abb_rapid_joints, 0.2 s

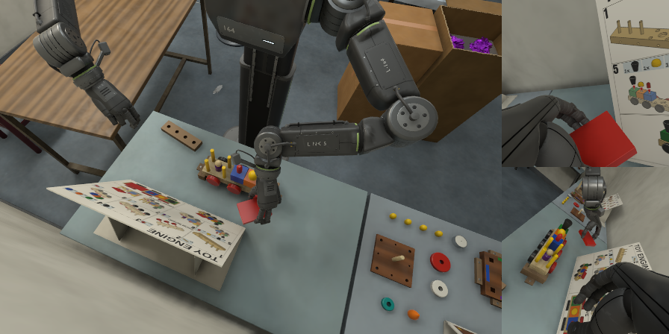R joints 78 69 -81 114 106 -58 -36, 451 -204 252, 0 0 -100, 26 97 0, 21, tips 12 22 105, 20 56 106, 5 56 106, -8 34 56, -18 32 50. L joints 72 49 -100 117 28 -81 126, 506 182 132, 17 -20 -97, -76 -65 0, 54, tips 12 -8 105, 19 -74 106, 5 -74 105, -8 -35 48, -18 -34 43. Torso joints 798. Base. Camera 726 217 801, -44 -12 -89, -38 92 6
T_ROB_R: MoveAbsJ [78.3,68.6,-81.3,113.5,106.1,-58.1,-36.3], vmax, fine, tool0;
T_ROB_R: g_MoveTo 21.2;
T_ROB_R: Set_thumb [12.5,22.3,104.9];
T_ROB_R: Set_index [20.2,55.8,105.7];
T_ROB_R: Set_middle [4.9,56.4,105.8];
T_ROB_R: Set_ring [-8.0,33.6,55.8];
T_ROB_R: Set_little [-17.7,32.3,50.0];
T_ROB_L: MoveAbsJ [72.0,48.6,-99.5,117.2,28.2,-81.3,126.2], vmax, fine, tool0;
T_ROB_L: g_MoveTo 53.6;
T_ROB_L: Set_thumb [12.5,-7.7,104.6];
T_ROB_L: Set_index [19.4,-74.0,105.6];
T_ROB_L: Set_middle [5.0,-73.8,105.1];
T_ROB_L: Set_ring [-8.2,-34.6,47.6];
T_ROB_L: Set_little [-18.2,-34.4,43.3];
Set_torso [798.1];
Set_base [0.0,0.0,0.0];

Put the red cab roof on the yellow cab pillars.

T_ROB_R: g_MoveTo 21.0;
T_ROB_R: Set_thumb [12.6,22.7,104.9];
T_ROB_R: Set_index [20.1,55.5,105.7];
T_ROB_R: Set_middle [4.9,56.0,105.7];
T_ROB_R: Set_ring [-8.0,33.9,55.0];
T_ROB_R: Set_little [-17.5,32.4,50.1];
T_ROB_L: MoveAbsJ [77.3,44.2,-106.3,124.4,27.7,-81.6,127.3], vmax, fine, tool0;
T_ROB_L: g_MoveTo 38.7;
T_ROB_L: Set_thumb [13.5,-29.7,101.5];
T_ROB_L: Set_index [18.7,-62.7,105.5];
T_ROB_L: Set_middle [4.7,-61.6,103.1];
T_ROB_L: Set_ring [-8.2,-34.7,47.4];
T_ROB_L: Set_little [-18.0,-34.4,43.3];
